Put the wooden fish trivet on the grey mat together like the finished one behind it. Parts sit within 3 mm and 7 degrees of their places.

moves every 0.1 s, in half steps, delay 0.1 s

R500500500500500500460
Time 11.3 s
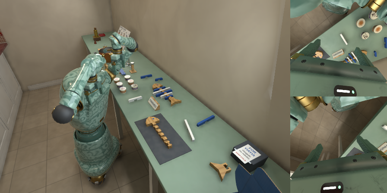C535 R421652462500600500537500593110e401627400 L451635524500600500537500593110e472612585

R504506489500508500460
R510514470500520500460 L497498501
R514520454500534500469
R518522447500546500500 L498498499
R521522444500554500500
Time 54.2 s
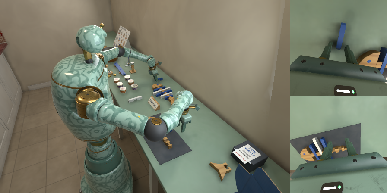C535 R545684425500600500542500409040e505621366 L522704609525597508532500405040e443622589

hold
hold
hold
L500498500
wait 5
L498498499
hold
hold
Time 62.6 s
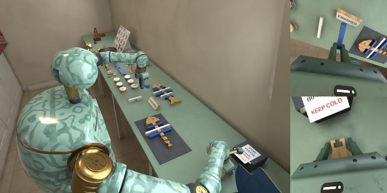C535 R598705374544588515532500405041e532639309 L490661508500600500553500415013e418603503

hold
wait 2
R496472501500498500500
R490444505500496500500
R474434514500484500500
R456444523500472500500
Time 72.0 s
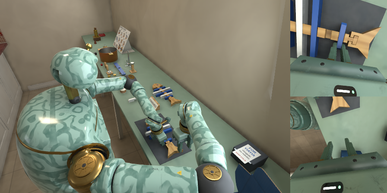C535 R539662372500600501591500541040e535600301 L519703416523597511541501409013e473628470

hold
L500500500
hold
L500484500
L497458503
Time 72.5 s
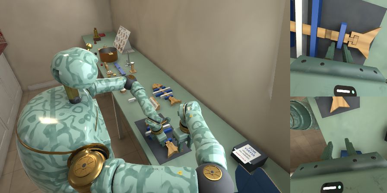C535 R539662372500600501591500541040e535600301 L519703417523597511541501409024e473628470

L487442525499500502500
L470448564499500504500
L457460593498500506500
L452472608497500508500
L449480611497500508516
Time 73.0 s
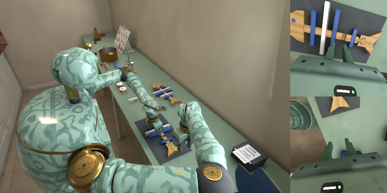C535 R539662373500600501591500541040e535600301 L511691434520598510541501409024e461619486

L448484613497500508500
L446488613497500508500e399474560
L448488615497500508500
L448490613497500508500
L449492611497500508500
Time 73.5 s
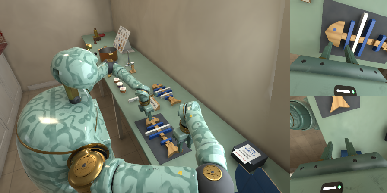C535 R539662373500600501591500541040e535600300 L499688460515599507541500409040e439614499

L448494613498500506500
L448494613498500506500
L448494613500500506500
L448494613499500508500
L449496611497500508500
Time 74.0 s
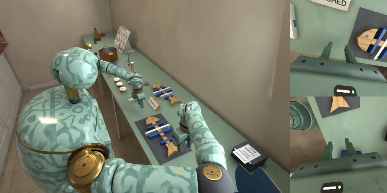C535 R539662372500600501591500541040e535600301 L485686493509600504541500409040e411612504

L448498613497500508500
L448500613497500508500
L449502611497500508500
L452508602497500508500
L459516581499500508500e500498500
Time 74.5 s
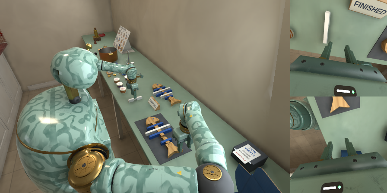C535 R539662373500600501591500541040e535600301 L473686519503600500541499409040e403613504

L473518554500500506500e508498501
L489514526e508500501
L498508506
hold
hold
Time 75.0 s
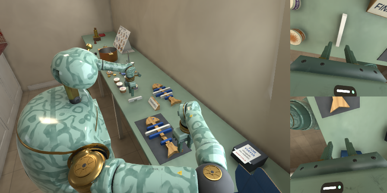C535 R539662372500600501591500541040e535600301 L468690529500600500541500409040e404613504

L500526500
L500552500
L500552500
L500536500
L499530497
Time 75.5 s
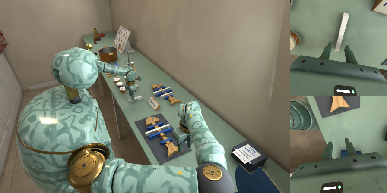C535 R539662373500600500591500541040e535600301 L468699529500600500541500409040e406615504

L499528497
L500524500
L500520500
hold
hold
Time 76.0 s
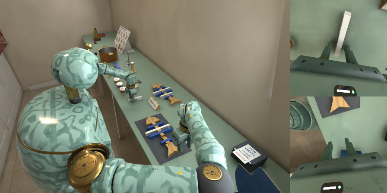C535 R539662373500600500591500541040e535600301 L468705529500600500541500409040e409618504

L500498500
L500500500500500500460
hold
hold
hold
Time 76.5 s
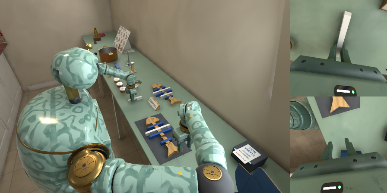C535 R539662373500600500591500541040e535600301 L468705529500600500541500409013e409618504

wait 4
L501468498
L503434492
L512408470
L523404445
L536414419
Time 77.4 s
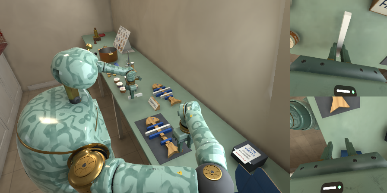C535 R539662373500600500591500541040e535600301 L469694527500600500541500409013e405614504

L546432402
L551450389e535478502
L553462383
L554472379
L554480379
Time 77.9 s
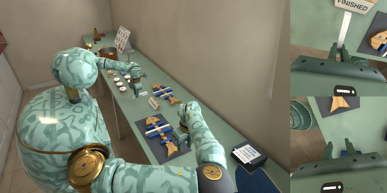C535 R539662373500600500591500541040e535600301 L481677501500600501541501409013e410609504

L555488377
L556490375499500497500
L554496375e594492478
L555500377
L555506377
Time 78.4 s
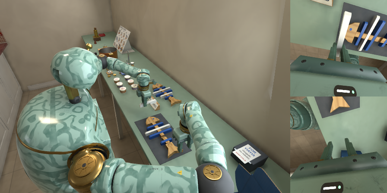C535 R539662373500600500591500541040e535600301 L496674467500600501541501409013e437606499

L555512377
L555522377
L554532381
L547550394
L539564410
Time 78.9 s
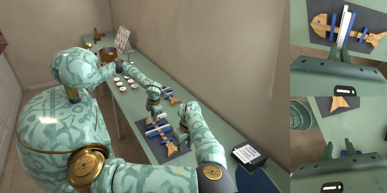C535 R539662372500600500591500541040e535600301 L509679438499600501541501409013e459610487

L526572441
L512566470
L503546491
L501524498
hold
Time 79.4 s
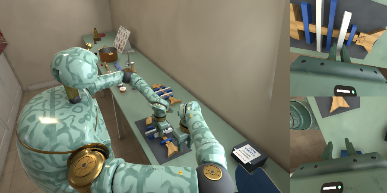C535 R539662373500600500591500541040e535600301 L515695425500600500541500409013e469621477

hold
hold
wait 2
L500508500
L500516500
L498522499
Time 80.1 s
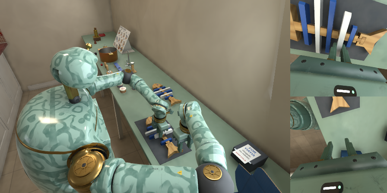C535 R539662372500600501591500541040e535600301 L516697425500600500541500409013e469623476

L498522499
L498520499498500499500
L500516500
L500514500
L498514499
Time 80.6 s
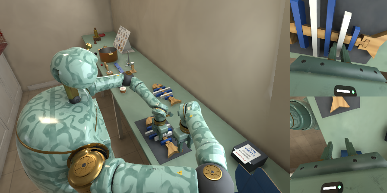C535 R539662372500600501591500541040e535600301 L516701425500600499541499409013e469625476

L498512499
L500508500
L500504500
hold
hold
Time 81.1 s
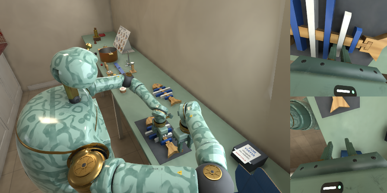C535 R539662372500600501591500541040e535600301 L516704425500600499541499409013e469627476

hold
L498500499500500500511
hold
hold
hold
L500482500
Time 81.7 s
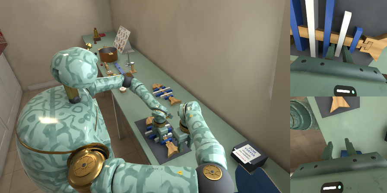C535 R539662372500600501591500541040e535600301 L516704425500600499541499409024e469627476

L500454500
L500420500500500500516
L500394500
L500386500502498501500
L498396499
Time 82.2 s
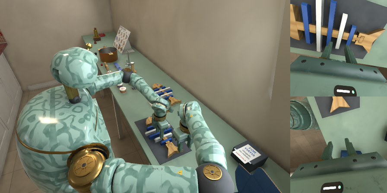C535 R539662372500600501591500541040e535600301 L516690425500600499541499409040e468618478

L498426499
L500466500
L500492500
hold
hold
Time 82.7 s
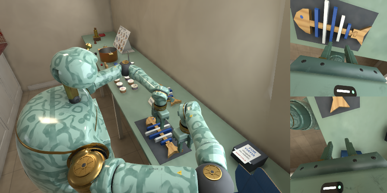C535 R539662372500600500591500541040e535600301 L516674425500600500542500409040e468609478

hold
hold
hold
hold
hold
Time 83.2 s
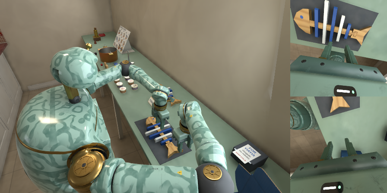C535 R539662372500600501591500541040e535600301 L516674425500600500542500409040e468609478

hold
hold
hold
hold
hold
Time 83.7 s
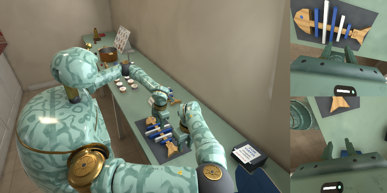C535 R539662372500600501591500541040e535600301 L516674425500600500542500409040e468609478

done
